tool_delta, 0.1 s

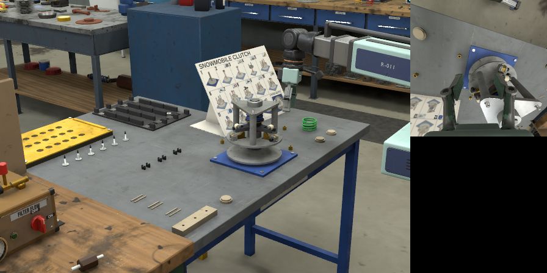R 272 614 1841, -8 99 -10, -36 -13 -93, 63. Base. Camera 795, -1 36 93, 100 2 0

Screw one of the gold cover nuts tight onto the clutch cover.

R505467550507504440500 B500500500
